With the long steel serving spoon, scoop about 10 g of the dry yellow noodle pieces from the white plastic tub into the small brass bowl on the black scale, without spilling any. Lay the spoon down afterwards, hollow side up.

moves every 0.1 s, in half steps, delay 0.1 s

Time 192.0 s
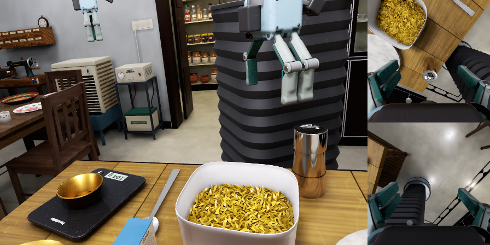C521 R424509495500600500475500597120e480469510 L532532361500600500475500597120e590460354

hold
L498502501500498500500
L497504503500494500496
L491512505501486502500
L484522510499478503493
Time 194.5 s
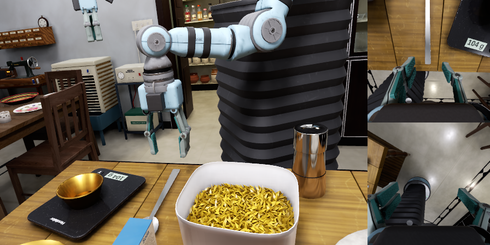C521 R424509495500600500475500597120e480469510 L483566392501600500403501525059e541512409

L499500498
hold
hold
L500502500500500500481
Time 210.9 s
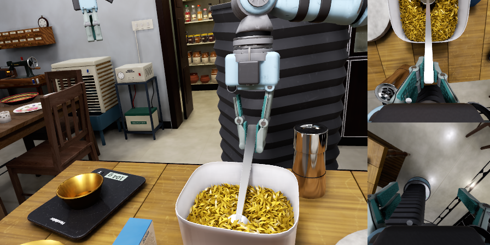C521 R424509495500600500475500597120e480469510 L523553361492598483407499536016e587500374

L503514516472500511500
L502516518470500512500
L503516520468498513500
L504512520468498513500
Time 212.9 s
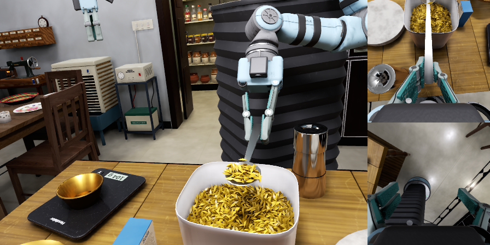C521 R425509496500600500475500597120e480469510 L527554370479580445406499535016e599515407

L491500505
hold
hold
hold
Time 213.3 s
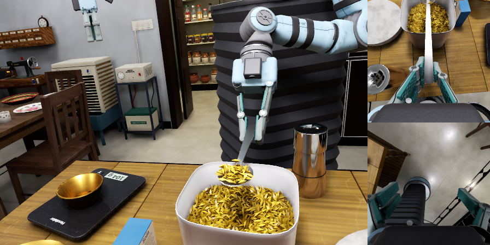C521 R424509495500600500475500597120e480469510 L525554371479581445406499534016e597517410

hold
hold
L502500499
L500500500498500501500
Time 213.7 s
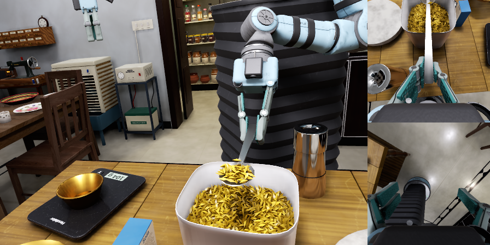C521 R425509495500600500475500597120e480469510 L526555371479581445406499534016e597517410

L500498500
hold
hold
L509500520
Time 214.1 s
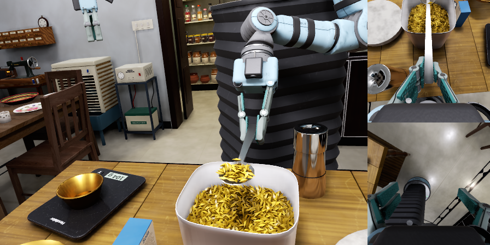C521 R424509495500600500475500597120e480469510 L526554371479580444406499534016e597517410

L512500530
L497498491
L479498450
L478500484
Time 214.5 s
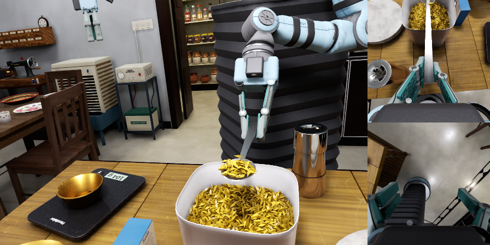C521 R425509496500600500475500597120e480469510 L526554371479580444406499534016e598517413

L490500539
L520498523
L542498475
L523498473
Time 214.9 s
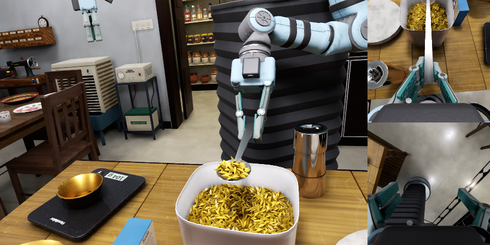C521 R424509495500600500475500597120e480469510 L526555372479580444406499534016e596518415

L489500497
L480500509
hold
hold
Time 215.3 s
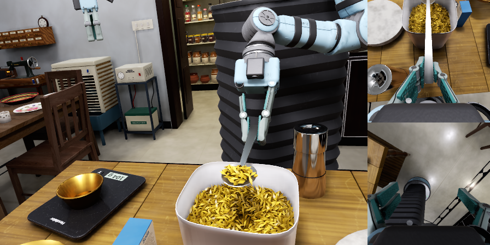C521 R425509495500600500475500597120e480469510 L526555371479580444406499534016e597517410

L499498503
hold
hold
L509496495505500509500
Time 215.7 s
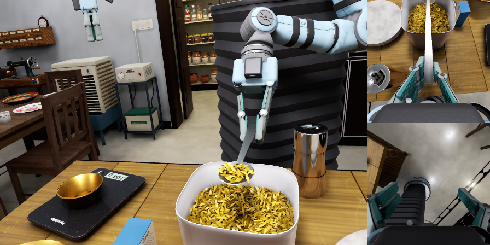C521 R424509496500600500475500597120e480469510 L526554371479580444406499534016e597517410

L511494496510500516500
L495492504510500518500
L478492510509500514500
L482494508505502509500
